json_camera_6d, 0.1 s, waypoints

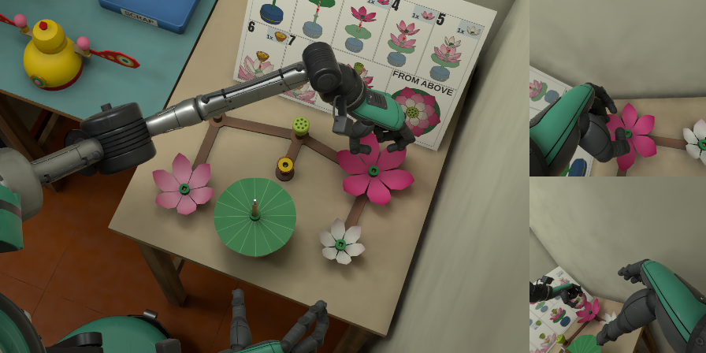R 19 176 1051, 26 -63 73, 96 13 -24, 96, tips 15 -12 123, 21 106 124, 4 106 125, -13 107 122, -28 104 102. L 195 -41 1311, 1 63 78, -100 7 -4, 14, tips 17 -26 106, 17 -68 107, 6 -44 74, -10 -40 66, -21 -39 59. Base. Camera 1343, 1 -36 -93
{"right": {"position": [0.019, 0.176, 1.051], "rotation": [-0.057, -0.766, -0.640, 0.963, 0.128, -0.239], "gripper": 0.096, "thumb": [0.015, -0.012, 0.123], "index": [0.021, 0.106, 0.124], "middle": [0.004, 0.106, 0.125], "ring": [-0.013, 0.107, 0.122], "little": [-0.028, 0.104, 0.102]}, "left": {"position": [0.195, -0.041, 1.311], "rotation": [0.085, 0.776, -0.625, -0.996, 0.074, -0.044], "gripper": 0.014, "thumb": [0.017, -0.026, 0.106], "index": [0.017, -0.068, 0.107], "middle": [0.006, -0.044, 0.074], "ring": [-0.010, -0.040, 0.066], "little": [-0.021, -0.039, 0.059]}, "base": [0.000, 0.000, 0.000]}

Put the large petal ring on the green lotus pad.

{"right": {"position": [0.019, 0.176, 1.051], "rotation": [-0.063, -0.765, -0.641, 0.959, 0.132, -0.252], "gripper": 0.096, "thumb": [0.015, -0.012, 0.123], "index": [0.021, 0.106, 0.124], "middle": [0.004, 0.106, 0.125], "ring": [-0.013, 0.107, 0.122], "little": [-0.028, 0.104, 0.102]}, "left": {"position": [0.200, -0.032, 1.343], "rotation": [0.115, 0.780, -0.615, -0.993, 0.110, -0.047], "gripper": 0.014, "thumb": [0.017, -0.027, 0.107], "index": [0.017, -0.067, 0.108], "middle": [0.006, -0.044, 0.073], "ring": [-0.010, -0.040, 0.067], "little": [-0.021, -0.039, 0.060]}, "base": [0.001, 0.000, 0.000]}
